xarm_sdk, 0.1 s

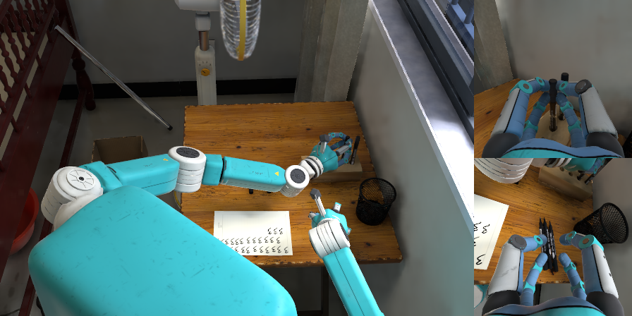R 517 -71 758, 68 29 -68, 26 -95 -15, 30, tips 0 -21 123, 22 0 123, 0 22 123, -22 0 123. L 749 24 797, 99 -16 0, -12 -70 71, 14, tips 0 13 122, 14 0 122, 0 -13 122, -14 0 122. Base. Camera -204 -346 1773, 53 43 -73, 62 -78 0
right.set_servo_cartesian([517.3, -71.0, 757.7, -167.2, -46.0, 6.0])
right.set_gripper_position(199)
right.move_thumb(0.0, -21.4, 123.1)
right.move_index(22.0, 0.0, 122.7)
right.move_middle(0.0, 21.6, 122.9)
right.move_ring(-21.8, 0.0, 123.3)
left.set_servo_cartesian([748.8, 24.2, 797.5, 89.6, -44.9, 80.8])
left.set_gripper_position(91)
left.move_thumb(0.0, 13.5, 122.0)
left.move_index(13.6, 0.0, 122.1)
left.move_middle(0.0, -13.5, 122.0)
left.move_ring(-13.7, 0.0, 122.1)
base.move(0.0, 0.0, 0.0)

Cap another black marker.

right.set_servo_cartesian([517.2, -71.0, 757.9, -167.1, -46.0, 6.0])
right.move_thumb(0.0, -22.1, 122.3)
right.move_index(22.0, 0.0, 122.8)
right.move_middle(0.0, 21.5, 123.0)
right.move_ring(-21.8, 0.0, 122.5)
left.set_servo_cartesian([748.8, 24.4, 797.3, 89.7, -44.9, 80.7])
left.set_gripper_position(103)
left.move_thumb(0.0, 15.0, 121.6)
left.move_index(15.2, 0.0, 121.6)
left.move_middle(0.0, -15.0, 121.5)
left.move_ring(-15.3, 0.0, 121.6)
